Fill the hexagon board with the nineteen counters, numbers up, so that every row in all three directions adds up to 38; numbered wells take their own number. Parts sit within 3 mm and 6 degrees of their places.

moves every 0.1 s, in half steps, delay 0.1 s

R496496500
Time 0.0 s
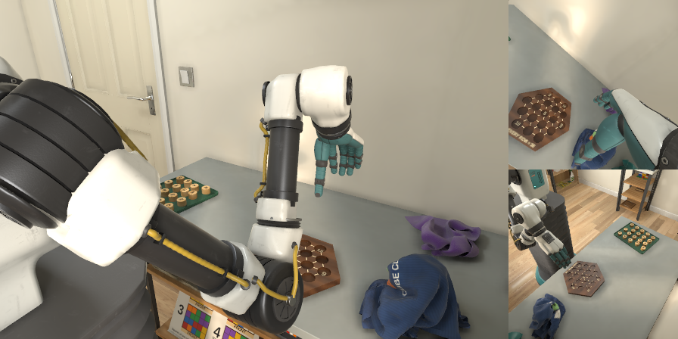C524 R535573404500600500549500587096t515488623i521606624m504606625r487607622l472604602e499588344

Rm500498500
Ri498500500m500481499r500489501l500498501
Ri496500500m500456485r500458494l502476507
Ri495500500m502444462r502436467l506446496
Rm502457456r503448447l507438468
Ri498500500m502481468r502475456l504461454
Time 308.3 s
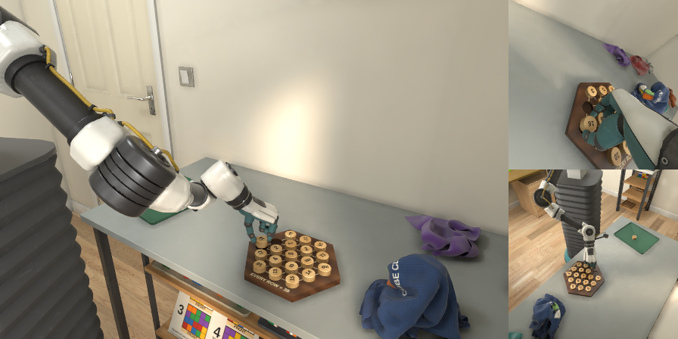C524 R503634440500600500598500519016t516524624i515566625m507545563r490543556l478542550e451552366

R498498500
R500500500
R500504500
R498508500
R498508502
R498508502
R498506502
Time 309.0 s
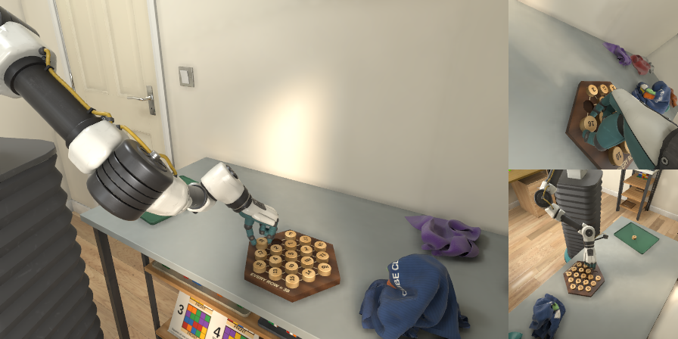C524 R503636440499600500598500519016t516524624i515566625m507545563r490543556l478542550e450554366

hold
hold
R500498500
hold
hold
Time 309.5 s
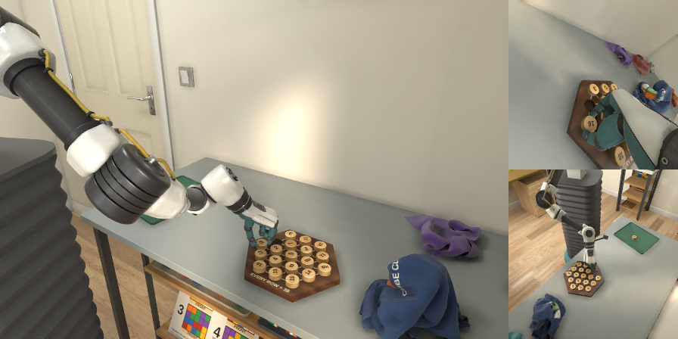C524 R503637440500600500598500519016t516524624i515566625m507545563r490543556l478542550e449556366

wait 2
Rt500511498i501491498
R498498502500498498500t500504499i500497499
R498496502t500499500i500501500
R498492502t500497500i500503500
R500484502t500495500i500505500
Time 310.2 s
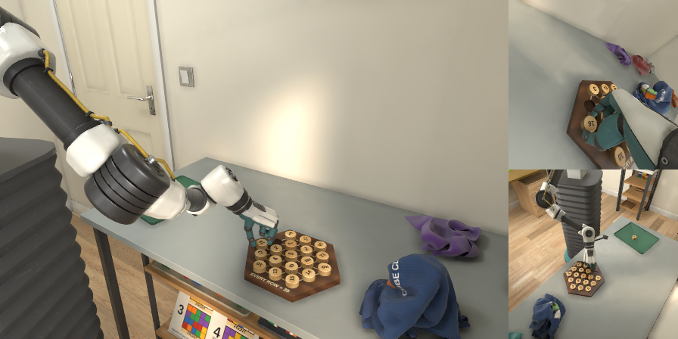C524 R503637440500600500598500520018t516523624i515567625m507545563r490543556l478542550e449555366

R500478502t499492500i500510500m500499505r500498504l500498504
R498472502t499495500i500508500m500498507r500499504l500499503
R498470502m500498507r500498507l501498506
R493470505498498500500m500500506l501499503
R487474513498494502500m500500504r500500504l500500502
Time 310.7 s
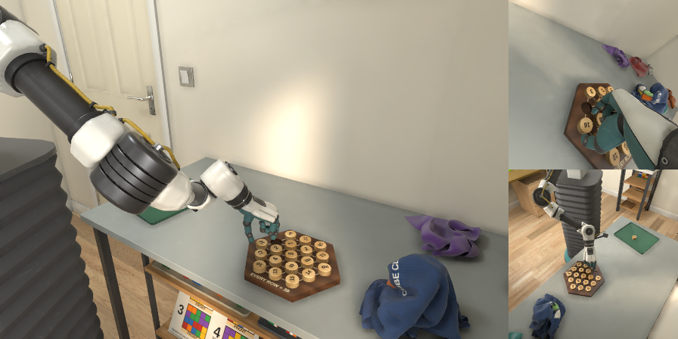C524 R503632440500600501598500520029t515516625i515577625m507543569r490541560l478540554e453550365

R471482528500486502500m500500503r500500502l500500502
R456488542500476500500r500500502
R436494560500466500500r500500502
R419496577500458500500r500500502l500500502
R408498588500452500500
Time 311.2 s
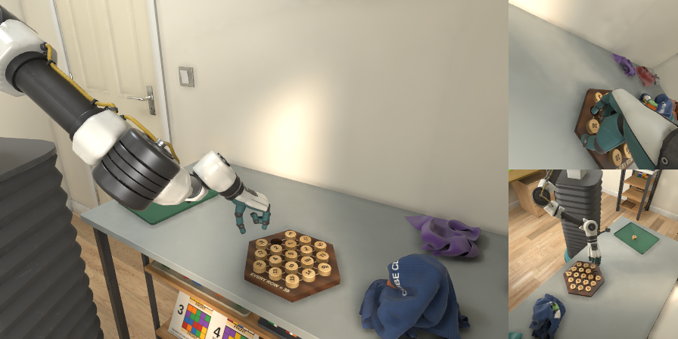C524 R495629447500600500594500534029t515516624i515577625m507543574r490541565l478540558e452551365

R401498593500448500500
R401496595500446500500t500501500
R401498597500446500500
R401498597502446500500
R399498597502446500500
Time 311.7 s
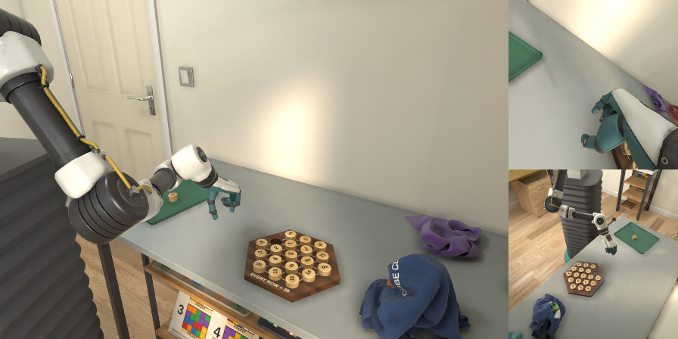C524 R470629471500600500569500573028t515517625i515577625m507543574r490541566l478540559e431575377

R399498593500446500500
R399498595500444500500
R399502595500446500500
R401504593500446500500
R408510586500450500500
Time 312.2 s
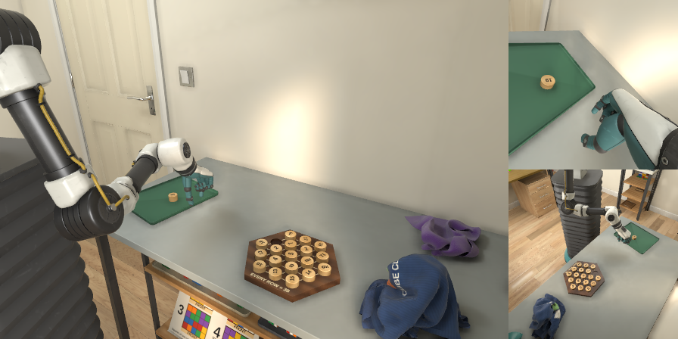C524 R445629494500600500530500595028t515517625i515577625m507543574r490541566l478540559e412586398

R416512579500454500500
R430512564500462500500
R445510551502470500500
R461508537502478500500
R472504526500486500500
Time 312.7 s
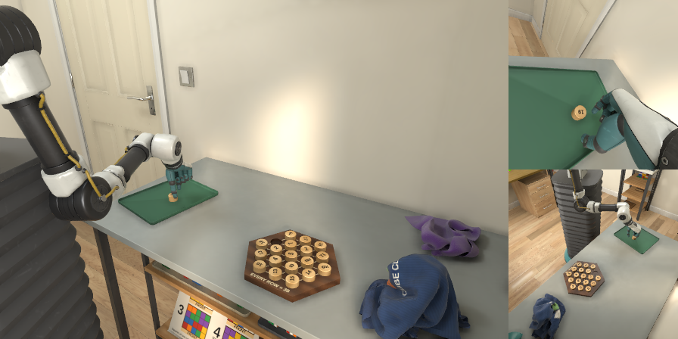C524 R428633511500600500497500600028t515517625i515577625m507543574r490541566l478540559e402586413

R480502516500490500500
R487500511
R491500505
R494498503500498500500
hold
